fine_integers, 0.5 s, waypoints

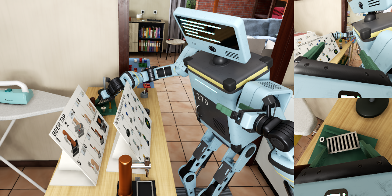R 520 -538 34, 28 -57 -77, -93 -35 -8, 99. L 258 268 376, 3 -100 -7, -98 -1 -21, 110. Base. Camera 858 770 783, -40 -78 -48, -90 43 4
51999,-53776,3407,21885,-15558,8554,9940,25794,26816,37580,11716,-14082,13429,11000,0,0,0

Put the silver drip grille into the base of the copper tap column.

49598,-53507,13962,23230,-13846,9016,8900,25796,26816,37588,11714,-14080,13430,11000,-21,-13,0
